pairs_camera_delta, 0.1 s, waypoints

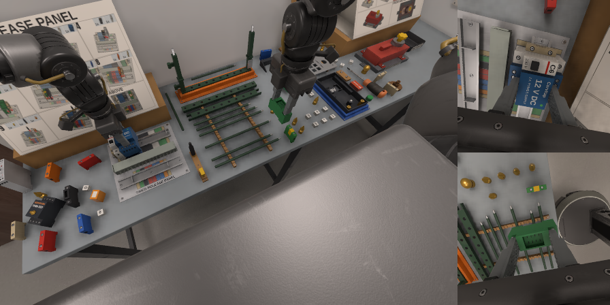R 147 -138 547, 1 48 88, 44 79 -43, 47. L -335 -52 626, 0 48 88, -44 -79 43, 44. Base. Camera 1390, 0 -48 -88

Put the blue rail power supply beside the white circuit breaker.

R: position x=+0 y=+0 z=+0 rotation rx=-0.2 ry=-0.2 rz=+0.2 grip=-13 | L: position x=-1 y=+6 z=+10 rotation rx=+0.1 ry=+0.1 rz=+0.3 grip=-13 | base forward=+0 left=+0 turn_left=+0.0
